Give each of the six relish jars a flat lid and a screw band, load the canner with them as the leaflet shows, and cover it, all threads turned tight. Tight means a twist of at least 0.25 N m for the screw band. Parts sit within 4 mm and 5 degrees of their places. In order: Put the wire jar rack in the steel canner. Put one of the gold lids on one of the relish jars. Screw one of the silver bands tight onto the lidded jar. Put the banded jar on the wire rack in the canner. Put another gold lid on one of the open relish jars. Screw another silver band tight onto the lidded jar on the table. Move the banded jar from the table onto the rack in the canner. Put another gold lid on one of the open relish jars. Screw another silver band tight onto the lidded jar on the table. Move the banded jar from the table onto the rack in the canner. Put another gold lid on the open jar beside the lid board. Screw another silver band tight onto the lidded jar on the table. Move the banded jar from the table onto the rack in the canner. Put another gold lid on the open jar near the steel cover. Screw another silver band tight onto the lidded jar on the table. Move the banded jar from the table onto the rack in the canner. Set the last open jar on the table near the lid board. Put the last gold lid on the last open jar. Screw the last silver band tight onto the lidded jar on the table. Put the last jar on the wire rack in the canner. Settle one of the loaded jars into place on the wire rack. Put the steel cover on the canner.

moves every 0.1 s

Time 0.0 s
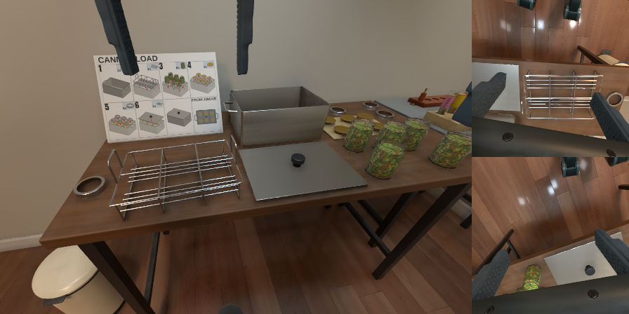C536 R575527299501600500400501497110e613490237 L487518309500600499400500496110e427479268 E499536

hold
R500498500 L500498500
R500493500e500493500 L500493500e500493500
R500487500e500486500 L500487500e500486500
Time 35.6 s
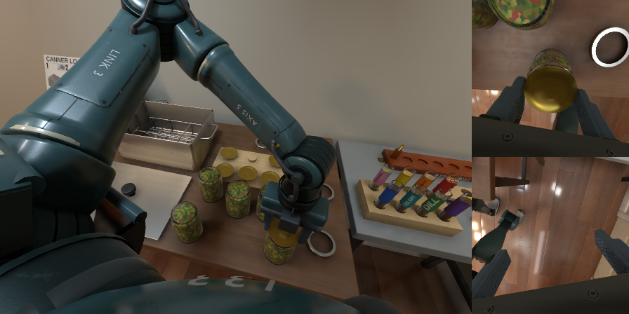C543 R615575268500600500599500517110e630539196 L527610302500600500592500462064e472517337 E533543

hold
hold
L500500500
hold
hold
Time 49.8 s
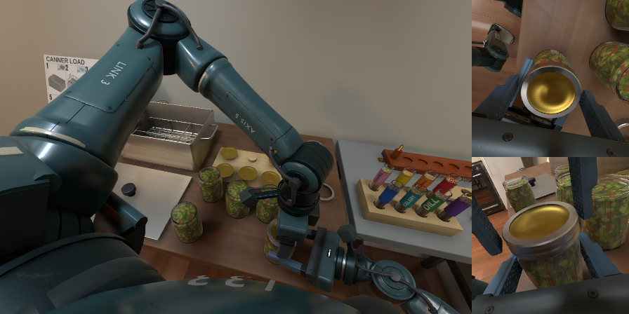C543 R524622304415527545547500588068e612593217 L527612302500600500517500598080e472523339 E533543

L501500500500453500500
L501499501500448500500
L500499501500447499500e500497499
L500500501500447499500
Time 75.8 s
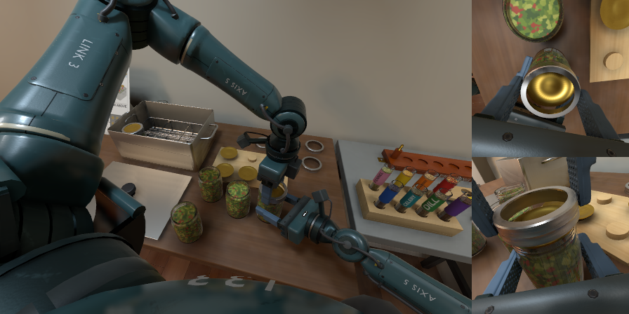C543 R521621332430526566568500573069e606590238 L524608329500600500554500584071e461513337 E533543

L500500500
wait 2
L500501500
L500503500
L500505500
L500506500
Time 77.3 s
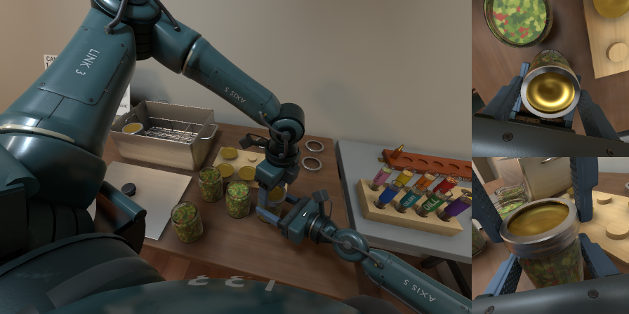C543 R522621332430526566569500573069e606590238 L524611329500600500572500569071e461517339 E533543

L500503500500548500500
L500503501500554500500
L500503500500555500500
L500503501500555501500
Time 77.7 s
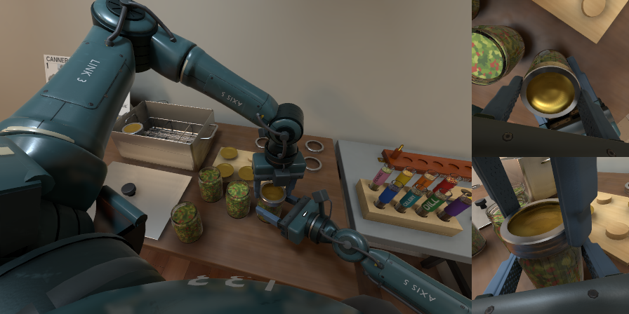C543 R521621332430526566569500573069e606590238 L524611329500600500600500498071e458523341 E533543

L500503501500555501500
L500503501501555501500e501504501
L500503501501555500500
L500503501501555501500
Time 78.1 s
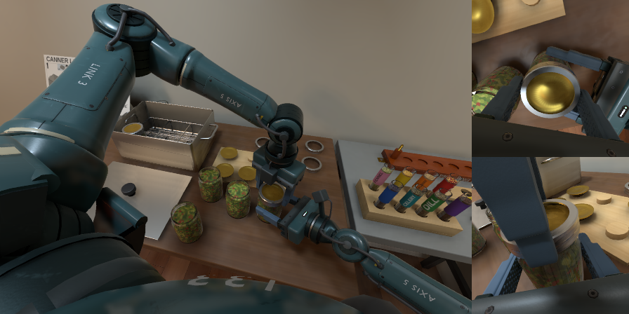C543 R521621332430526566569500573069e606590238 L524611330500600499568499427071e457525341 E533543

L500503501501555501500e500503501
L500503501501555501500
L501503501501555501500
L501503501501555500500
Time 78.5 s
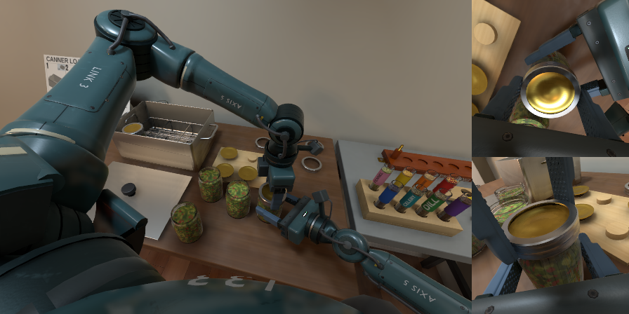C543 R522621332430526566569500573069e606590238 L524612329500600499494499400071e457527342 E533543

L501503501501555500500e502501500
L501503501501555500500
L501503501501555500500
L501503501501555500500
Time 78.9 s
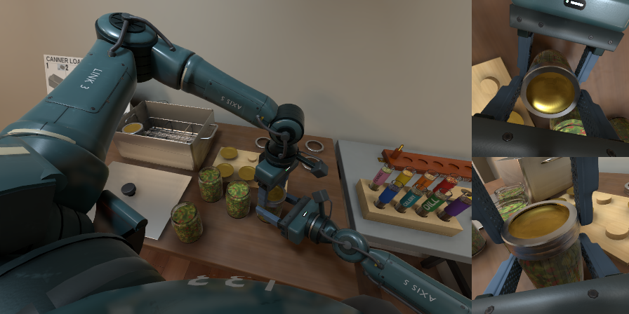C543 R522621332430526566569500573069e606590238 L524612330499600499424499435070e457528342 E533543

L501503501501555499500
L501503501500555499500e500502500
L502503501500555500500
L502503500501555500500
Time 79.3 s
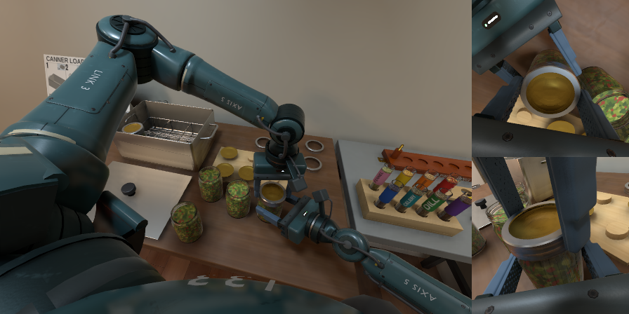C543 R522621332430526566569500573069e606589238 L524612330499600500401499510070e457528342 E533543

L501503500500555499500
L501503500500555499500e498504501
L501503500500555500500
L501503500500555500500
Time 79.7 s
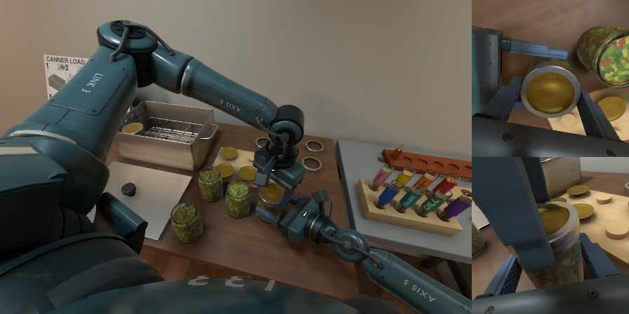C543 R522621332430526566569500573069e606590238 L524612330500600500438500579070e456530342 E533543

L501503500500553500500e501501500
L501503500500544500500
L501503500500532500500
L501503500500517500500
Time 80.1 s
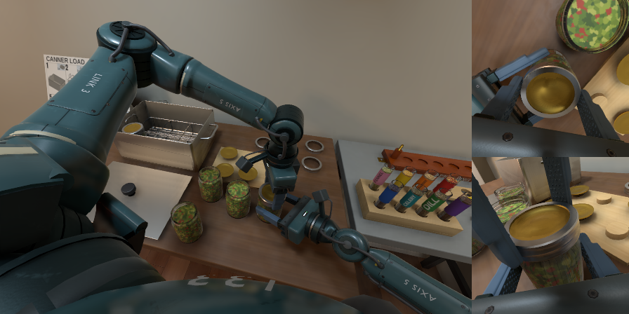C543 R522621332430526566569500573069e606589238 L524612330500600500490500600070e456531343 E533543

hold
hold
L501501500500501500510
L501501500500499500500
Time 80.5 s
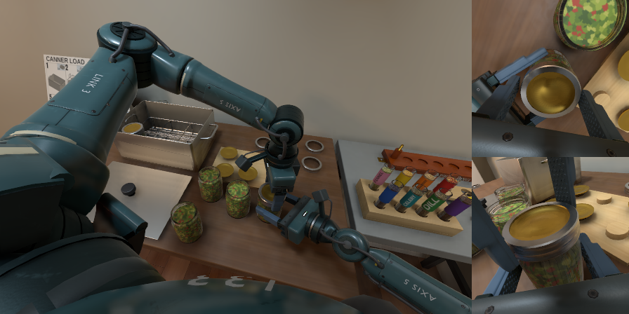C543 R521621332430526566568500573069e606589238 L524612329500600500492500600080e456531342 E533543

L501500500500490500500
L500499500500478500500
L500499500500464500500
L500500500500453500500e502495499
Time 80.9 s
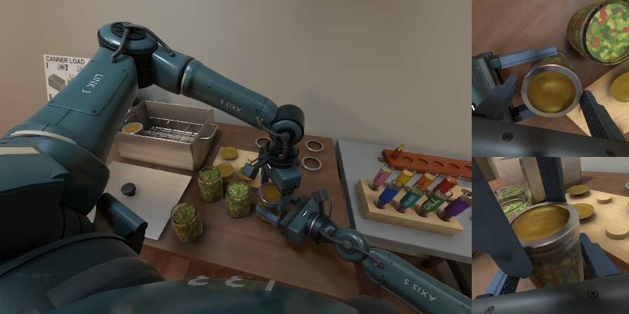C543 R521621332430526566568500573069e606589238 L525612329500600500454500589080e456531342 E533543

L500500500500448500500
L500500501500447499500
L500500501500447499500
L500500500500447500500
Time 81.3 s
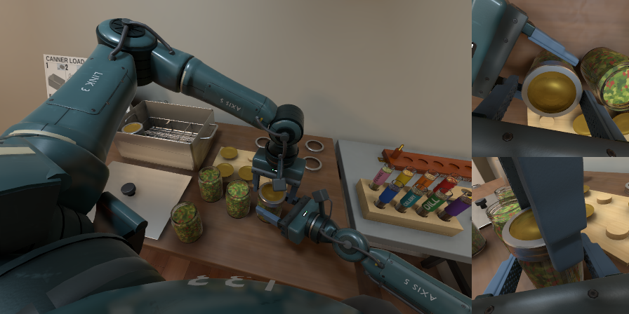C543 R521621332430526566568500573069e606589238 L525612330500600500405500530080e456530342 E533543

L500500500500447500500e503495499
L499500500500447500500
L499500501500447500500
L500500501500446499500
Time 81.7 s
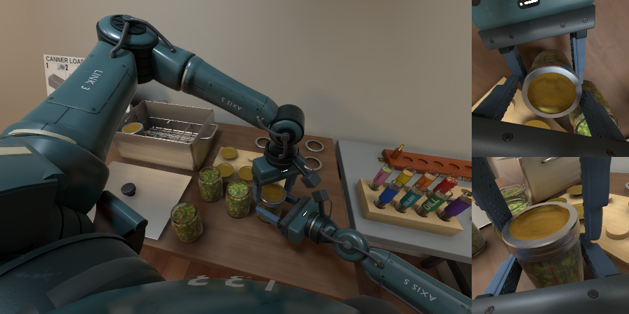C543 R521621332430526566568500573069e606589238 L524612330500600500411500454080e457528342 E533543

L500500500500446499500e501495499
L500500500500449499500
L500500500500459500500
L499500500500470500494
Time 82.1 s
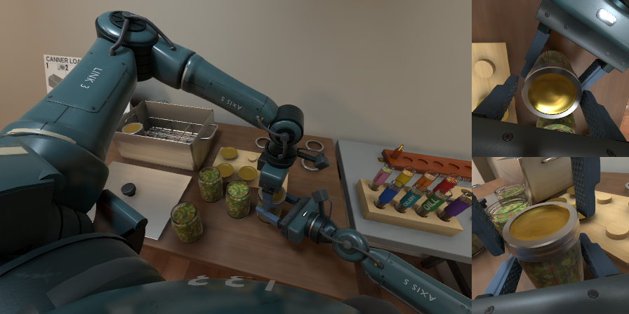C543 R521621332430526566568500573069e606589238 L524612330500600500460500408080e457527342 E533543

L499500500500484500500
L500500500500495500494
L500500500500500500494
L501500501500500500494
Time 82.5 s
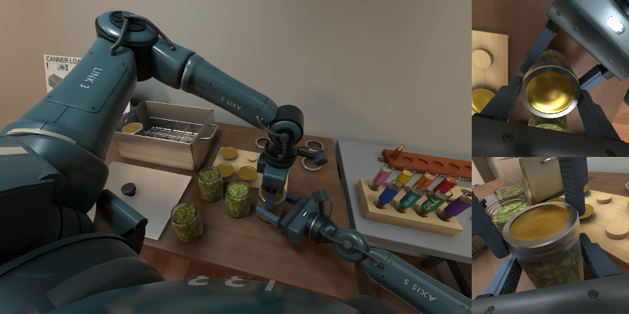C543 R521621332430526566569500573069e606589238 L524612330500600500469500405071e457527342 E533543

hold
L501500501500502500494
L501500501500512500500
L501500501500525500500
